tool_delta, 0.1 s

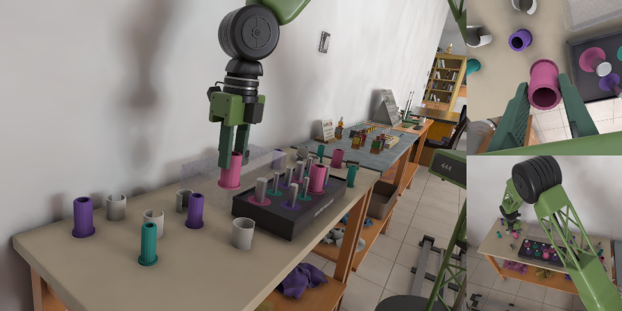R 18 193 569, 0 100 0, 60 1 80, 37. Base. Camera 332, 3 29 96, 99 -11 0

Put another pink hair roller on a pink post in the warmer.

R489552489499500500494 B500500500
